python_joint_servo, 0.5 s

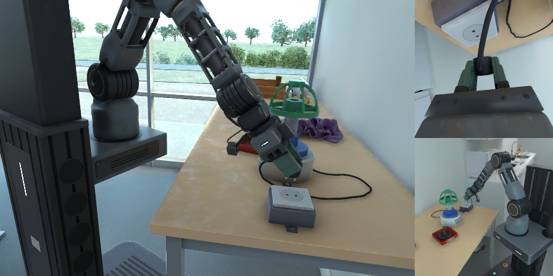R joints 93 30 108 79 20 -90, 98 -551 126, 31 -59 -75, 94 32 13, 31. Torso joints 478. Base. Camera -480 -734 382, 77 55 -33, 59 -81 4
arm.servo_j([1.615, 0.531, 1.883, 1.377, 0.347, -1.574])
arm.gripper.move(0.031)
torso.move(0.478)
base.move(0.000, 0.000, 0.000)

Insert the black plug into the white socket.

arm.servo_j([1.618, 0.587, 1.918, 1.838, 0.379, -2.237])
arm.gripper.move(0.000)
